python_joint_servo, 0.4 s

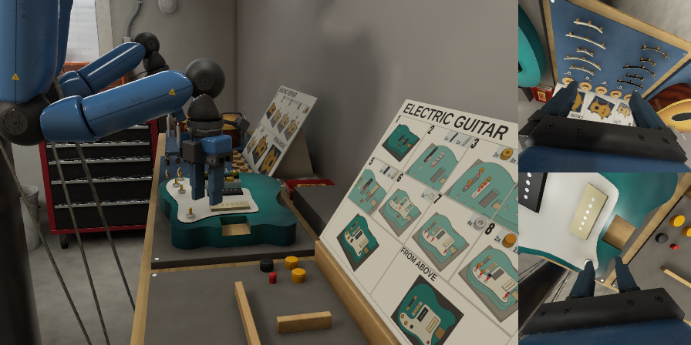R joints 11 -17 126 0 -109 136, 318 -262 981, 0 1 -100, 54 -84 -1, 37. L joints 21 -21 140 8 -98 -18, 352 286 1056, 37 0 -93, 0 100 0, 94. Torso joints 830. Base. Camera 151 -1037 1260, 32 90 -28, 94 -33 1
right.servo_j([0.197, -0.293, 2.192, 0.007, -1.900, 2.374])
right.gripper.move(0.037)
left.servo_j([0.361, -0.363, 2.439, 0.137, -1.715, -0.319])
left.gripper.move(0.094)
torso.move(0.830)
base.move(0.000, 0.000, 0.000)

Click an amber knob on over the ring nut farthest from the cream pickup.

right.servo_j([0.333, -0.102, 2.026, -0.002, -1.927, 1.420])
